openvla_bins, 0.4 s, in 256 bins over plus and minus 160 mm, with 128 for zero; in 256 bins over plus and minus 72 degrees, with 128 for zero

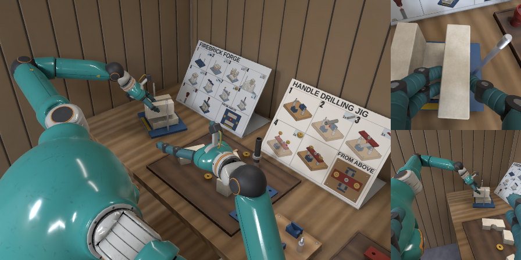R -16 18 911, -51 -37 78, 86 -28 43, 126, tips 0 -75 146, 12 74 147, -12 74 147. L -165 -94 1515, 57 51 64, 39 52 -76, 26, tips 0 21 145, 12 -22 147, -12 -22 146. Base. Camera 895, 0 -82 -57

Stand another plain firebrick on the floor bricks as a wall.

128 128 128 128 128 128 255 128 128 128 128 128 128 128 128 128 131 129 129 128 127 127 22 128 128 128 128 128 128 128 128 128 128 128 128
